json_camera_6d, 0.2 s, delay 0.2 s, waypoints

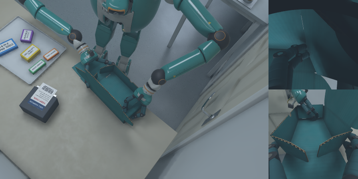R -160 -63 1200, 56 82 10, -73 54 -42, 126, tips 0 -90 136, 12 88 138, -12 84 141. L -22 110 1155, -56 70 45, 69 69 -20, 31, tips 0 28 144, 12 -24 146, -12 -16 146. Base. Camera 1963, 17 -42 -89
{"right": {"position": [-0.160, -0.063, 1.200], "rotation": [0.400, -0.163, -0.902, -0.727, 0.543, -0.421], "gripper": 0.126, "thumb": [0.000, -0.090, 0.136], "index": [0.012, 0.088, 0.138], "middle": [-0.012, 0.084, 0.141]}, "left": {"position": [-0.022, 0.110, 1.155], "rotation": [0.451, -0.195, 0.871, 0.694, 0.691, -0.205], "gripper": 0.031, "thumb": [0.000, 0.028, 0.144], "index": [0.012, -0.024, 0.146], "middle": [-0.012, -0.016, 0.146]}, "base": [0.000, 0.000, 0.000]}

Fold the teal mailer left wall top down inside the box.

{"right": {"position": [-0.159, -0.063, 1.200], "rotation": [0.413, -0.167, -0.895, -0.718, 0.545, -0.433], "gripper": 0.126, "thumb": [0.000, -0.089, 0.136], "index": [0.012, 0.086, 0.139], "middle": [-0.012, 0.082, 0.142]}, "left": {"position": [-0.019, 0.112, 1.153], "rotation": [0.406, -0.240, 0.882, 0.673, 0.731, -0.111], "gripper": 0.014, "thumb": [0.000, 0.019, 0.143], "index": [0.012, -0.017, 0.145], "middle": [-0.012, -0.006, 0.144]}, "base": [0.000, 0.000, 0.000]}
